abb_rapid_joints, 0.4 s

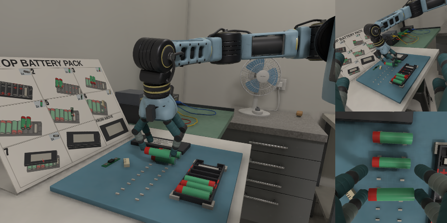R joints 84 7 -93 64 -98 99 74, 514 -50 71, -7 -25 -97, -96 27 0, 57, tips 19 -36 131, 19 37 131, -19 39 131, -19 -39 131. L joints 46 127 -74 119 16 77 135, 312 329 289, 35 -94 -7, -91 -32 -26, 112, tips 19 66 131, 19 -66 131, -19 -66 131, -19 66 131. Torso joints 705. Base. Camera 474 488 276, 5 -97 -22, -100 -6 4
T_ROB_R: MoveAbsJ [84.4,6.6,-92.8,64.5,-97.7,98.7,73.8], vmax, fine, tool0;
T_ROB_R: g_MoveTo 56.7;
T_ROB_R: Set_thumb [18.6,-36.2,131.3];
T_ROB_R: Set_index [18.6,36.7,131.0];
T_ROB_R: Set_middle [-18.6,38.8,131.1];
T_ROB_R: Set_ring [-18.6,-38.9,130.8];
T_ROB_L: MoveAbsJ [46.0,127.3,-73.8,119.5,16.4,77.0,135.1], vmax, fine, tool0;
T_ROB_L: g_MoveTo 111.7;
T_ROB_L: Set_thumb [18.6,66.1,131.0];
T_ROB_L: Set_index [18.6,-66.2,131.0];
T_ROB_L: Set_middle [-18.6,-66.2,131.0];
T_ROB_L: Set_ring [-18.6,66.2,131.0];
Set_torso [705.5];
Set_base [0.0,0.0,0.0];

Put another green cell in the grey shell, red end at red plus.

T_ROB_R: MoveAbsJ [87.7,7.9,-96.4,76.5,-102.1,97.2,51.0], vmax, fine, tool0;
T_ROB_R: g_MoveTo 56.8;
T_ROB_R: Set_thumb [18.6,-36.5,131.6];
T_ROB_R: Set_index [18.6,36.0,131.5];
T_ROB_R: Set_middle [-18.6,30.8,131.2];
T_ROB_R: Set_ring [-18.6,-30.9,130.9];
